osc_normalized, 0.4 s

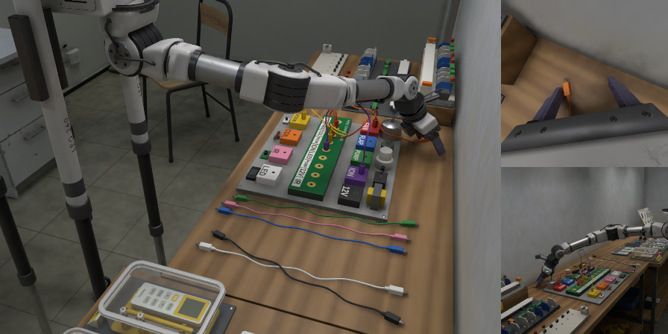R 941 315 15, 47 33 -82, 57 -82 0, 84. Base. Camera 799 -908 677, -25 80 -55, 95 30 0

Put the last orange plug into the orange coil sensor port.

[0.001, 0.000, -0.014, 0.003, 0.000, 0.001, 0.20, 0.000, 0.000, 0.000]
